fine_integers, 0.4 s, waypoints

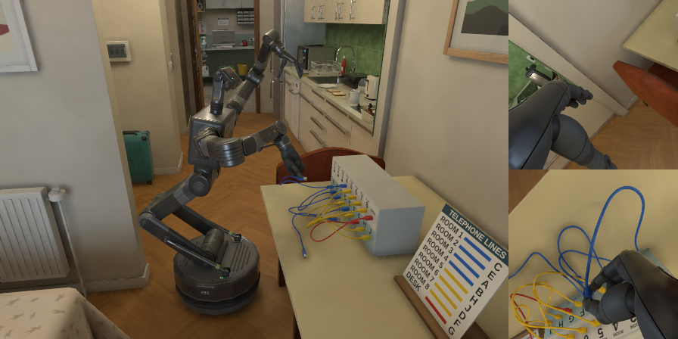R 487 -327 951, 56 -75 -35, 11 49 -87, 0, tips 15 37 124, 16 57 125, 7 45 63, -10 42 56, -22 42 50. L 400 299 1266, 0 0 -100, -100 0 0, 96, tips 15 12 123, 21 -106 124, 4 -106 125, -13 -107 122, -28 -104 102. Base. Camera 511 -1633 1557, -15 90 -40, 99 15 -2
48725,-32698,95087,-2711,21856,-13283,0,1485,3702,12388,1586,5742,12533,675,4512,6263,-1006,4212,5592,-2200,4194,5049,40008,29918,126575,22204,-22205,-18,9600,1504,1201,12308,2109,-10566,12423,398,-10620,12530,-1253,-10690,12154,-2813,-10438,10221,0,0,0

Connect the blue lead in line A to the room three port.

53798,-31336,94482,-7696,18414,-14705,53,1883,6452,11137,2161,3013,11150,667,4479,6311,-1055,4162,5656,-2163,4196,5034,40009,29924,126558,22207,-22207,-7,9600,1504,1200,12308,2109,-10565,12424,398,-10619,12530,-1253,-10691,12154,-2813,-10438,10221,-5,-1,0
